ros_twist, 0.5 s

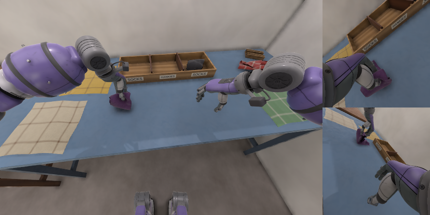R 451 -191 102, 0 0 -100, 70 72 0, 62, tips 15 8 125, 21 86 125, 4 86 126, -13 86 122. L 510 174 78, -32 -2 -95, -94 -6 33, 7, tips 16 -38 123, 21 -60 125, 4 -59 124, -12 -57 122. Base. Head 0 54. Camera 179 0 451, 59 0 -81, 0 -100 0

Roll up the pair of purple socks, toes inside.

right_twist: {linear: {x: 0.000, y: 0.000, z: 0.000}, angular: {x: 0.00, y: 0.00, z: 0.00}}
right_gripper: {position: 0.063}
right_thumb: {thumb_x: 0.000, thumb_y: 0.000, thumb_z: 0.000}
right_index: {index_x: 0.000, index_y: 0.000, index_z: 0.000}
right_middle: {middle_x: 0.000, middle_y: 0.000, middle_z: 0.000}
right_ring: {ring_x: 0.000, ring_y: 0.000, ring_z: 0.000}
left_twist: {linear: {x: 0.053, y: 0.015, z: -0.007}, angular: {x: -0.07, y: 0.53, z: 0.21}}
left_gripper: {position: 0.000}
left_thumb: {thumb_x: 0.000, thumb_y: 0.000, thumb_z: 0.000}
left_index: {index_x: 0.000, index_y: 0.000, index_z: 0.000}
left_middle: {middle_x: 0.000, middle_y: 0.000, middle_z: 0.000}
left_ring: {ring_x: 0.000, ring_y: 0.000, ring_z: 0.000}
cmd_vel: {linear: {x: 0.000, y: 0.000}, angular: {z: 0.000}}
head: {pan: 0.00, tilt: 0.00}
